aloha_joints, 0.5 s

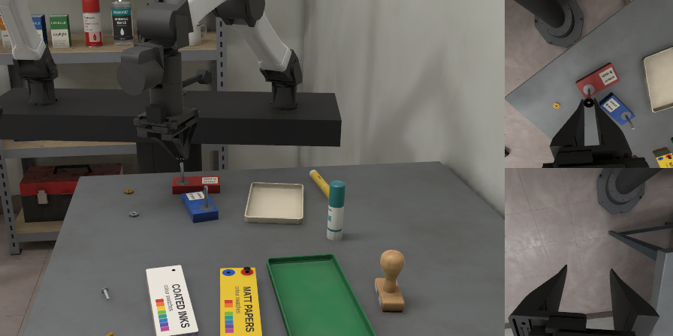R joints -1 28 92 61 89 3, 399 -304 879, -1 1 -100, 7 100 1, 75. L joints 25 50 55 75 90 7, 449 112 879, 0 0 -100, 31 95 0, 18. Camera 1525 306 1282, -93 -5 -37, -6 100 0
[0.438, 0.876, 0.957, 1.304, 1.573, 0.126, 0.24, -0.023, 0.484, 1.610, 1.056, 1.561, 0.049, 1.00]

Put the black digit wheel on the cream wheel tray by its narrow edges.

[0.433, 0.872, 0.950, 1.326, 1.573, 0.126, 0.22, -0.023, 0.484, 1.610, 1.056, 1.561, 0.049, 1.00]
